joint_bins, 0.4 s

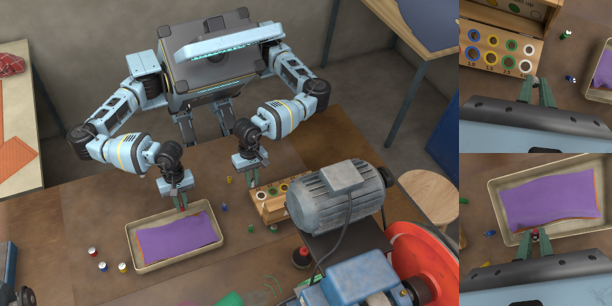R joints 128 55 -81 109 83 -91 54, 559 -277 100, 26 0 -97, 0 -100 0, 15. L joints 132 8 -87 87 81 -92 79, 560 -23 101, 26 0 -96, 0 -100 0, 15. Torso joints 261. Base. Camera 1263 -370 1239, -58 22 -78, 37 93 -1

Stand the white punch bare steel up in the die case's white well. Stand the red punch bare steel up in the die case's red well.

128 128 128 128 128 128 128 1 128 128 128 128 128 128 128 0 128 131 157 128
